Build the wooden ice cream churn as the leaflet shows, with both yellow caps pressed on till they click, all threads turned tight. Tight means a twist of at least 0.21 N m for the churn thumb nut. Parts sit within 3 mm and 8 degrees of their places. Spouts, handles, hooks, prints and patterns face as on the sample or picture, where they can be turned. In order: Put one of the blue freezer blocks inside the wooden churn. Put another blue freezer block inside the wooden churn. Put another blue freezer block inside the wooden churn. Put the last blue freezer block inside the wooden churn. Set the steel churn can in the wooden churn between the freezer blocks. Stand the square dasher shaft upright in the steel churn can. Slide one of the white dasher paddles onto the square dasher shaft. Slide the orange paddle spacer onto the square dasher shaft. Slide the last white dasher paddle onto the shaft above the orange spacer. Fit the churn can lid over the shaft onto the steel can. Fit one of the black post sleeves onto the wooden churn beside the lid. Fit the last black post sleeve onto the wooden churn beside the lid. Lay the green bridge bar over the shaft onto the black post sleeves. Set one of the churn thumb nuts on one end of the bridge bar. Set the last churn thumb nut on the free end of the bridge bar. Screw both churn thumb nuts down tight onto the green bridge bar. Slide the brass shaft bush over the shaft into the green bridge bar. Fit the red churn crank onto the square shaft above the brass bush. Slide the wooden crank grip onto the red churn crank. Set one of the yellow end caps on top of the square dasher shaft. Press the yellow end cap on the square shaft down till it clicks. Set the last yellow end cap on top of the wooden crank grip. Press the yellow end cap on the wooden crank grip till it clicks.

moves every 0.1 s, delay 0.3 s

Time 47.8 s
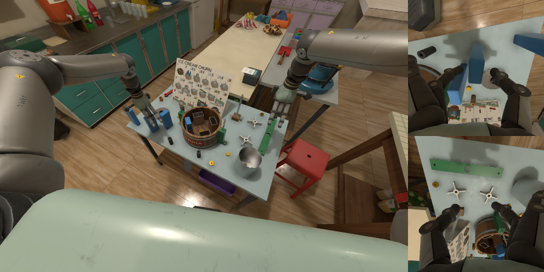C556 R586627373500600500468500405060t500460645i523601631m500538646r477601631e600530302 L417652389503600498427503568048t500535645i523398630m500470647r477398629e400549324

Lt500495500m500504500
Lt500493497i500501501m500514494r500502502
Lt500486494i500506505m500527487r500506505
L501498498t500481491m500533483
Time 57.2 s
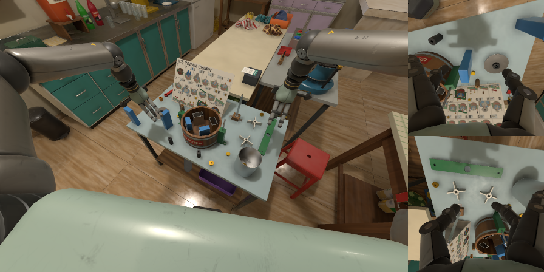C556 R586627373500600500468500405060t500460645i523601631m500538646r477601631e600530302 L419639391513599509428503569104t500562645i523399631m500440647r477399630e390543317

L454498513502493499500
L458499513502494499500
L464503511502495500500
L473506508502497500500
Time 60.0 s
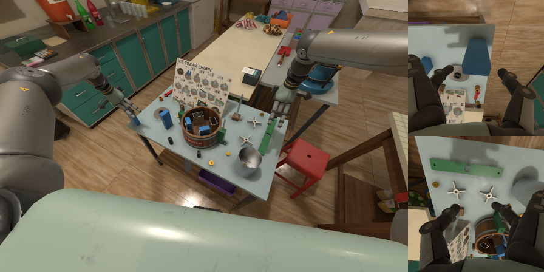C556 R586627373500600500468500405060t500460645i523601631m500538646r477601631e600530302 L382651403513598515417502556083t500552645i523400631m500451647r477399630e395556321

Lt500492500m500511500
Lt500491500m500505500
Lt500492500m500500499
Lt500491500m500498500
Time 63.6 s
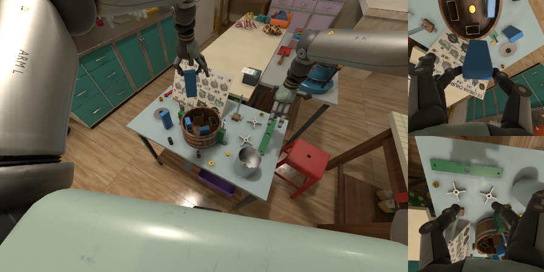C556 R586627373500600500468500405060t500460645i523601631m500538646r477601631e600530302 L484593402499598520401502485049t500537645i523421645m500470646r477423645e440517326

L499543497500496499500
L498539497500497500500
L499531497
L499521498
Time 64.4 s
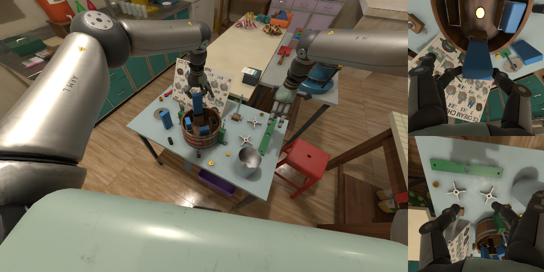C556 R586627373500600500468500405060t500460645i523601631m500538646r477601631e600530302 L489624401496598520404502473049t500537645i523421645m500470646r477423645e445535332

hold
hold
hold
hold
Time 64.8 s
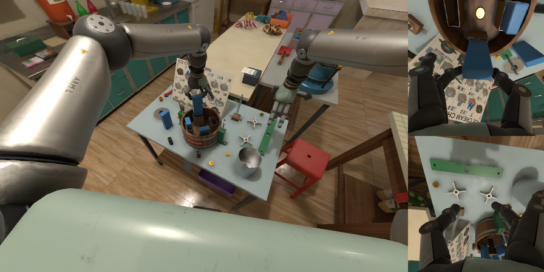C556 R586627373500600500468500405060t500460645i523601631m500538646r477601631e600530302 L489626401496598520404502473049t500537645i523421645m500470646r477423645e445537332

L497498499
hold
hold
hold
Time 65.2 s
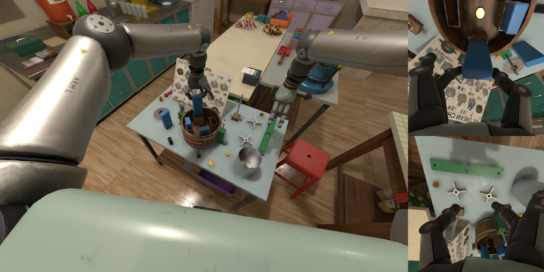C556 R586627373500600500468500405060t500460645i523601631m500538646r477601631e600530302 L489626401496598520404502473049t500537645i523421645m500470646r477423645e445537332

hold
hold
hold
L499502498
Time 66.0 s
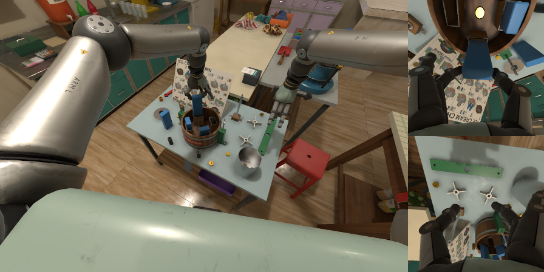C556 R586627373500600500468500405060t500460645i523601631m500538646r477601631e600530302 L489627401496598520404502473049t500537645i523421645m500470646r477423645e445537332

L499509499
L499514499
L499520498
L499526498
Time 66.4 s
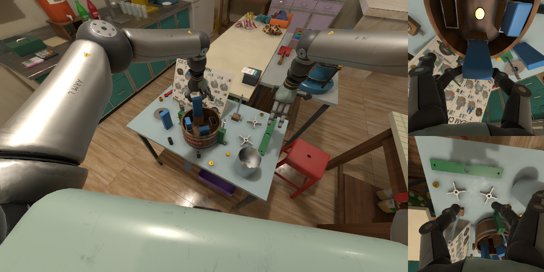C556 R586627373500600500468500405060t500460645i523601631m500538646r477601631e600530302 L489630401496598520404502473049t500537645i523421645m500470646r477423645e445539333

L499528499501500500500
L499525498
L499520497
L499514498
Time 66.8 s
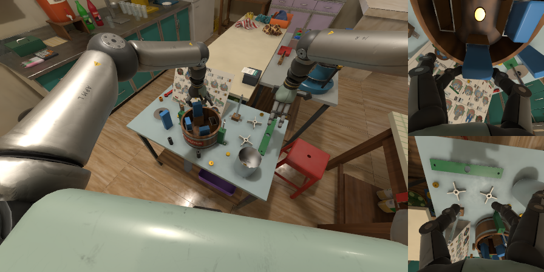C556 R586627373500600500468500405060t500460645i523601631m500538646r477601631e600530302 L489640401496598520404502473049t500537645i523421645m500470646r477423645e445545333

L499508498
L499503498
hold
hold
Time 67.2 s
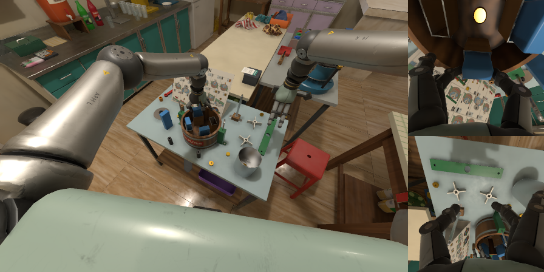C556 R586627373500600500468500405060t500460645i523601631m500538646r477601631e600530302 L489649401496598520404502473049t500537645i523421645m500470646r477423645e446551334

hold
L499500499t500488498i500501500m500519495
Lt500499500i500501500m500501500
Lt500501500i500499500m500499500
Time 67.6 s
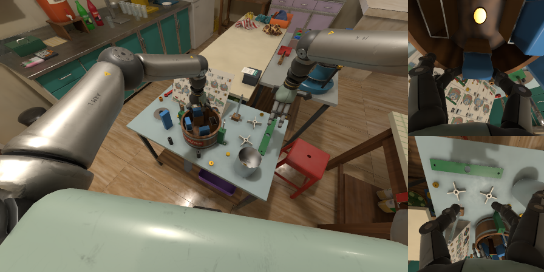C556 R586627373500600500468500405060t500460645i523601631m500538646r477601631e600530302 L489650401496598521404502473049t500537645i523421645m500470646r477423645e446552334

Li500499500
Lt500501500
L499499499t500501500i500499499m500499500r500498499
L499497498t500505500i500495497m500494500r500494497
L499495498t500508500i500486492m500489500r500485492
L499490499t500506500i500484490m500491500r500486492
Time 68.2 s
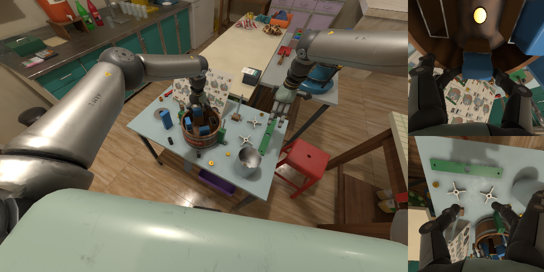C556 R586627373500600500468500405060t500460645i523601631m500538646r477601631e600530302 L489650401496598521404502473054t500539645i523421645m500467646r477423645e447552334

L500484499t500503500i500485490m500495500r500484490
L500474499t500499500i500489492m500499500r500491494e501485499
L499464499i500493494r500493495e501478498
L499456499r500495496e501476497
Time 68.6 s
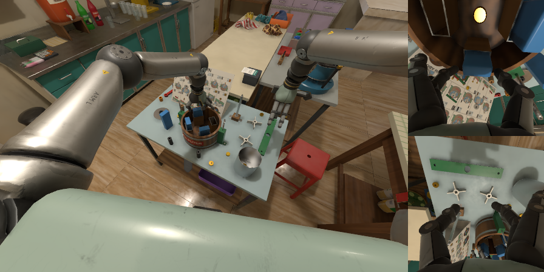C556 R586627373500600500468500405060t500460645i523601631m500538646r477601631e600530302 L489647401496598521404502473069t500545645i523407637m500458646r477409638e446551334

L499454498i500499499r500495496e501476496
L499456499
L499464499i500497498
L499474499i500496496
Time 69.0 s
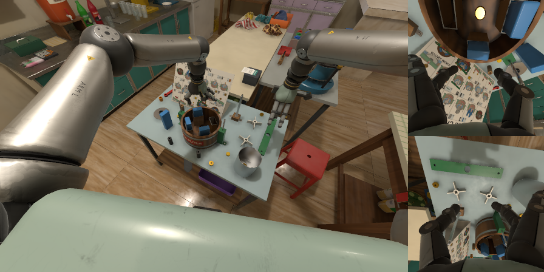C556 R586627373500600500468500405060t500460645i523601631m500538646r477601631e600530302 L489631401496598521404502474069t500544645i523401633m500458646r477400631e445541333

L499483499i500497498
L499492499
hold
hold
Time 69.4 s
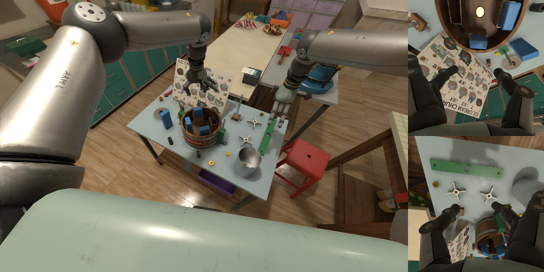C556 R586627373500600500468500405060t500460645i523601631m500538646r477601631e600530302 L489617401496598521404502473069t500544645i523399630m500458646r477398629e444532331

hold
hold
hold
L499500498
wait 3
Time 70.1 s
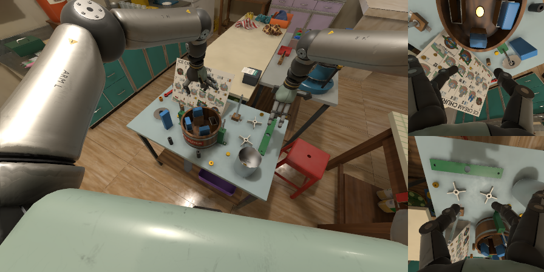C556 R586627373500600500468500405060t500460645i523601631m500538646r477601631e600530302 L489616401496598521404502473069t500544645i523398630m500458646r477398629e444531331

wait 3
B501502499
B505509495
B511520489
B518530484
B523538480
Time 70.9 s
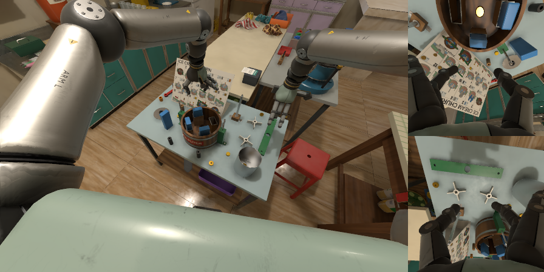C556 R586627373500600500468500405060t500460645i523601631m500538646r477601631e600530302 L489616401496598521404502473069t500544645i523398630m500458646r477398629e444532331

B527545476
B530551473
B532554472
B533555470
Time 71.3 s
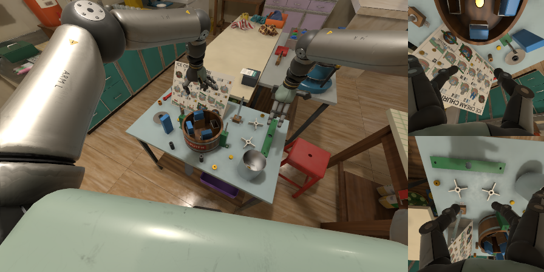C556 R585627374500600500468500405060t500460645i523601631m500538646r477601631e598531304 L488616402496598521404502473069t500544645i523398630m500458646r477398629e444532332

B533554470
B532552472
B529547475
B525542478
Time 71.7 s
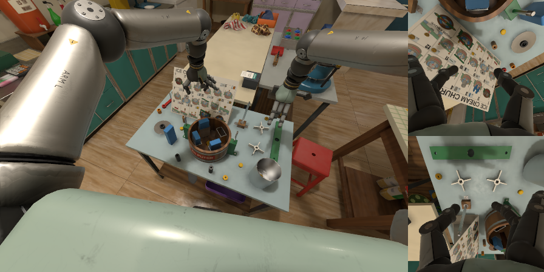C556 R586627373500600500468500405060t500460645i523601631m500538646r477601631e600530303 L489616401496598521404502473069t500544645i523398630m500458646r477398629e445532331

B520534481
B514525486
B509515492
L502498497500500500500
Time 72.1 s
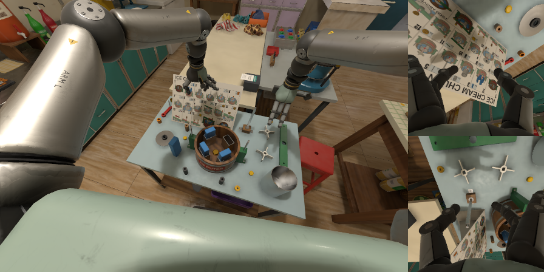C556 R586627372500600500468500405060t500460645i523601631m500538646r477601631e601530302 L489616401496598520404502473069t500544645i523398630m500458646r477398629e445531330

hold
hold
hold
hold
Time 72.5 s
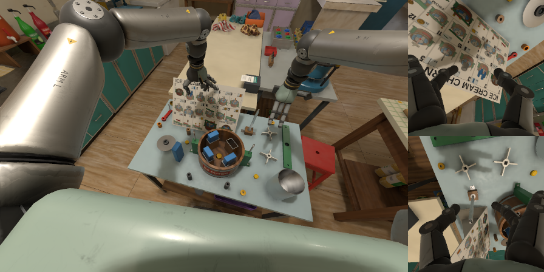C556 R586627372500600500468500405060t500460645i523601631m500538646r477601631e601530301 L489616401497598520404502473069t500544645i523398630m500458646r477398629e445531330

hold
hold
hold
hold
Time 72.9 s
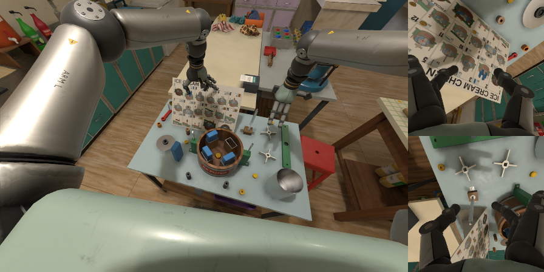C556 R586627373500600500468500405060t500460645i523601631m500538646r477601631e600530303 L489616401496598520404502473069t500544645i523398630m500458646r477398629e444532331

R500500491t500498500m500503500 L496499491500501500500t500502500m500498500
R500502482t500495500m500506500 L492500483500502500500t500504500m500496500
R500504472500501500500t500491500m500509500 L487501474499505499500
R501505464t500489500m500511500 L484501466498508499500
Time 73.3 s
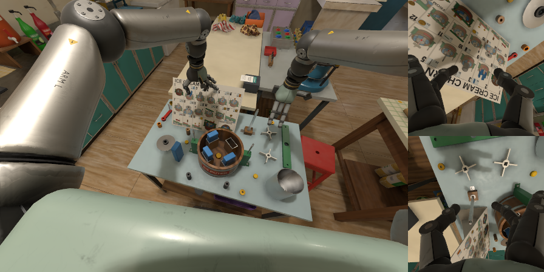C556 R586627373500600500468500405060t500460645i523601631m500538646r477601631e600530302 L489616401496598520404502473069t500544645i523398630m500458646r477398629e444532331

R502507456499501500500t500488500m500512500 L481502459497511499500
R502508450499502500500t500488500m500512500 L478503454496514499500e460495492
R502508449t500487500m500512500 L478502453495516499500
R502509448500502501500t500487500m500511500e525502472 L478502453494517500500
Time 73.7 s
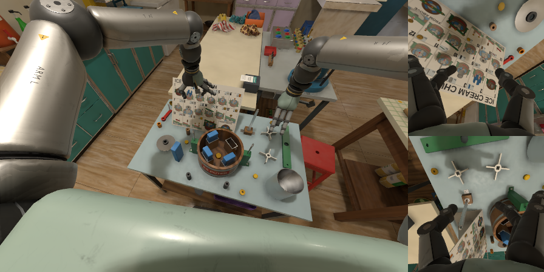C556 R586629362500600500467500406076t500453645i523601631m500546646r477601631e609530295 L484617391499598519402502481075t500547645i523398630m500454646r477398629e431529330

R503510447499502501500t500488500m500511500e524505471 L478504453494518500500
R503509447499502500500t500489500m500511500e523509471 L478506453494518500500
R502508448499502500500t500490500m500509500e521510471 L479510455495517500500
R502508448499502500500t500494500e520510469 L479515456495517501500
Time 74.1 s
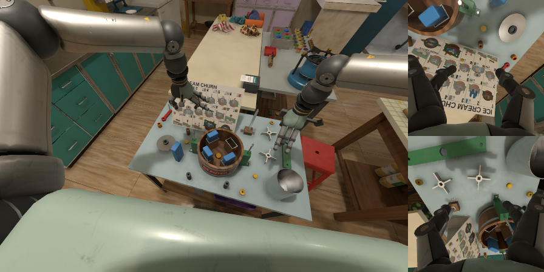C556 R588633340500600500465500406104t500439645i523601631m500561647r477601631e623531283 L475618371503599513400503504076t500548645i523398630m500454646r477398629e413528326

R502508450499502500500e518510469 L482523459495516501500
R502509452499502500500t500499500 L484529465496514501500
R502507458t500499500e515518470 L489531476497511501500
R501506466e512519475 L493530486498507501500
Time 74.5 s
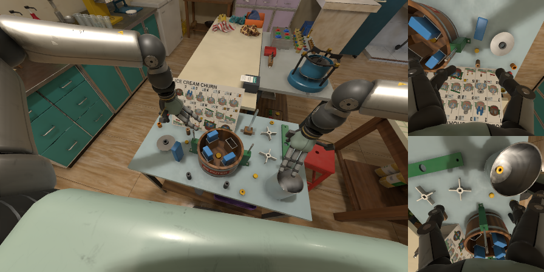C556 R589637318500600500462500408126t500427645i523601631m500573647r477601630e634535268 L466623351505600504405503531076t500548645i523398630m500454646r477398629e399529320

R501504476e508512482 L497524493499503501500
R501502483e504505489 L498517497499501500500
R500500491 L499508499
L499501499
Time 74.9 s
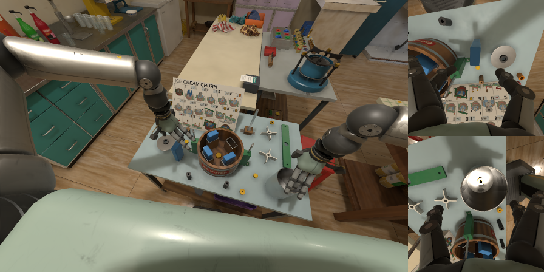C556 R590640300500600500460500408126t500425645i523601631m500573647r477601630e640542255 L461636340503600499411503546076t500548645i523398630m500454646r477398629e395536320

hold
hold
hold
hold
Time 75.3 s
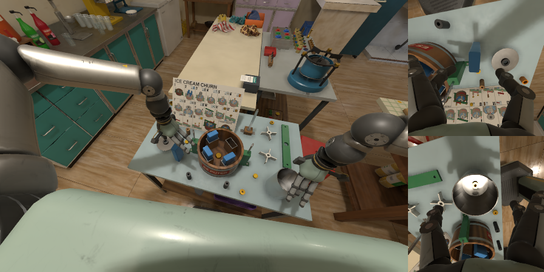C556 R590641295500600499460499408126t500425645i523601631m500573647r477601630e641544251 L461641339503600498412504547076t500548645i523398630m500454646r477398629e396538321

hold
L500499500
hold
hold
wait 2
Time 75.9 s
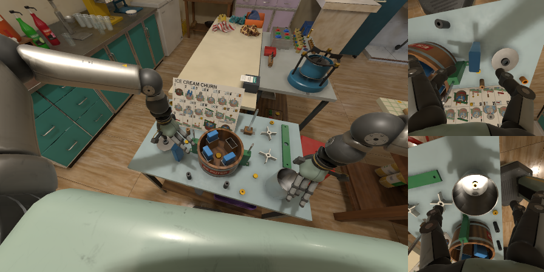C556 R590641295500600499460499408126t500425645i523601631m500573647r477601630e641543251 L461641340503600498412504547076t500548645i523398630m500454646r477398629e396538321

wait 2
L502507499500499500500t500496500m500504500
L503515498500498500500t500493500m500507500
L503520498t500490500m500510500
L501522499501499500500t500488500m500511500
L500520499t500488500m500512500
L499514499t500489500m500512500e504505503
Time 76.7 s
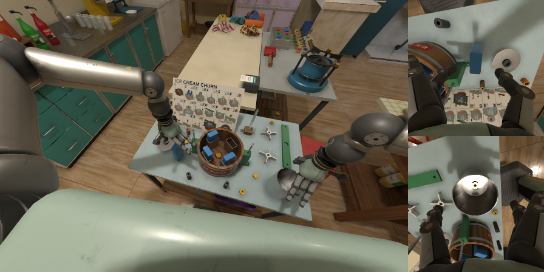C556 R590641295500600499460499408126t500425645i523601631m500573647r477601630e641543251 L462644339503600498411504546070t500545645i523398630m500457646r477398629e397540322

L499507499t500489500m500512500
Lt500488500m500512500
Lt500488500m500510500
Lt500495500m500505500
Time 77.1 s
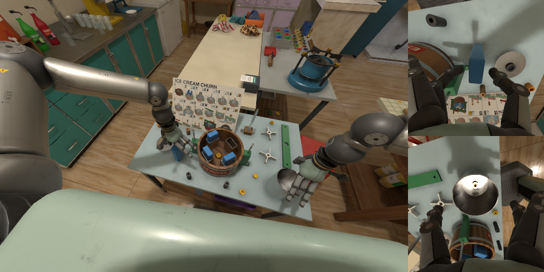C556 R590641295500600499460499408126t500425645i523601631m500573647r477601630e641543251 L462653339503600498411504545044t500533645i523398630m500470647r477398629e399544324

Lt500499500
Lt500492497i500501500m500515494r500503502
Lt500483493i500504503m500527487r500506505
L499499498t500477490i500506505m500534482r500506505
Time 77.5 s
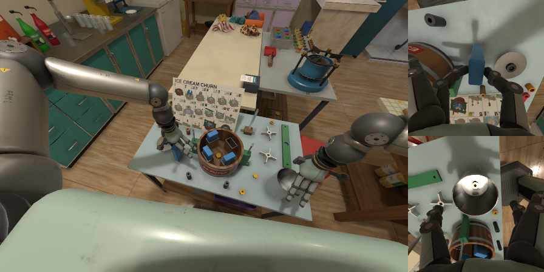C556 R590641295500600499460499408126t500425645i523601631m500573647r477601630e641543251 L462653339503600499411504545025t500523645i523398630m500480647r477398629e399544324

L499495499i500506504m500532483r500506505
L500490499t500477490i500504503m500533483r500506505
L500483499500499500500i500503502r500507505
L500474500500498500500r500507504
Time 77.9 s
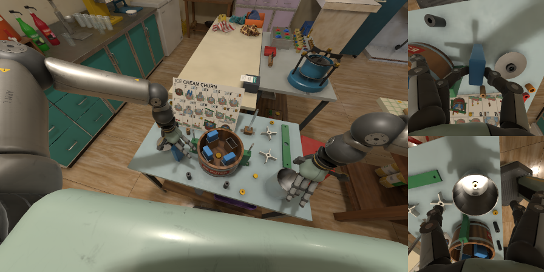C556 R590641295500600499460499408126t500425645i523601631m500573647r477601630e641543251 L462653339503600499411504545022t500522645i523406636m500482646r477403634e399544324

L500465500500496500500r500507504
L500459499500494500500i500499499r500507504
L500454499500493500500r500507504e497477492
L500450500500491500500r500507504e496473490
